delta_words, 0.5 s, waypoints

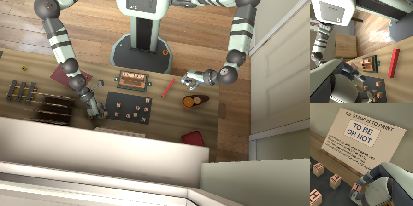R -157 989 244, 53 85 -3, -1 -3 -100, 5, tips 12 27 104, 13 52 105, 6 36 59, -8 34 52. L 211 855 343, -35 88 -34, 70 0 -72, 13, tips 12 -21 104, 13 -58 105, 6 -36 62, -9 -34 55. Base. Camera 1026, 8 95 29, 100 -8 0

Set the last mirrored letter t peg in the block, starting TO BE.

R right 36 up 41 away 70 tipaway 0 close 5t501510497i502490497m500500494r500500496 L away 1 tipaway 0 close 1t500500500i500501500m500500500r500500500 B500500500
